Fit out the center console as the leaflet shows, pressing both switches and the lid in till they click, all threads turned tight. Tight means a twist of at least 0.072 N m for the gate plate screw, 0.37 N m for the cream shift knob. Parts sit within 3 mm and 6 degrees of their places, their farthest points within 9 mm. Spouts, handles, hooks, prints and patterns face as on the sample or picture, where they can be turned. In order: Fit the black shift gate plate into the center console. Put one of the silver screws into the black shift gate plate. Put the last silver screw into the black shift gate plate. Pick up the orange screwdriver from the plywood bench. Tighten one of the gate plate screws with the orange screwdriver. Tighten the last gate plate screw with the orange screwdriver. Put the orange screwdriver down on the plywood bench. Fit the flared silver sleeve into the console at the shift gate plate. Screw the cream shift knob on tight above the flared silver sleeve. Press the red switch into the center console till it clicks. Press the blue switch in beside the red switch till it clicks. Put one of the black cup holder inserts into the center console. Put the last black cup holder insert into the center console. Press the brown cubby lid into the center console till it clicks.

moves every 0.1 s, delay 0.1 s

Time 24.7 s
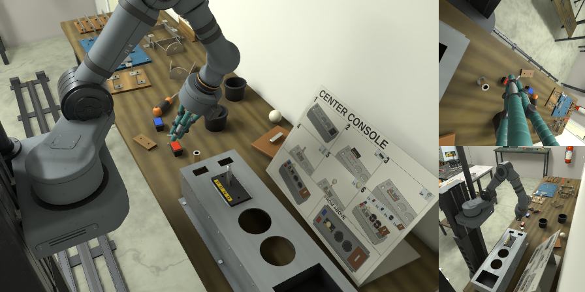C541 R469678465453587513415459468011e473565443

R511487453527492502500e529502442
R513487453527493498500e528504440
R517488456527495495500
R518488461526496492500
R519489466525497488500
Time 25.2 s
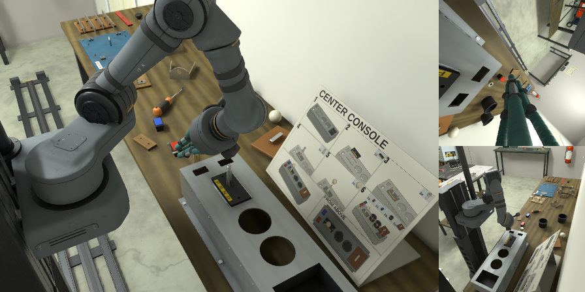C541 R477671439449571548421483441011e488566411

R520490469524499485500
R522491473523500483500
R524491476522501482500
R525492479519503480500
R527493480517504478500
